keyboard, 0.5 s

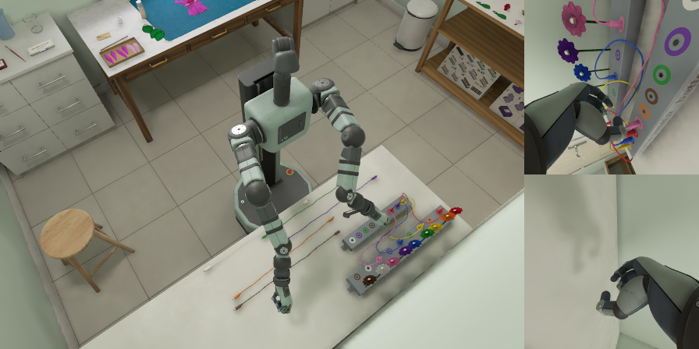R 20 1512 276, -48 79 -38, 60 -1 -80, 12, tips 14 22 90, 14 57 91, 5 37 62, -9 34 55. L 478 1481 638, 49 78 39, -62 -1 79, 12, tips 14 -22 91, 15 -57 91, 5 -37 63, -9 -34 55. Base. Camera 1570, -2 86 50, 100 3 0

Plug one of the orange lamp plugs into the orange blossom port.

R> a12 f2 s10 k1 q1 j2 L> a3 f4 s4 l1 x1
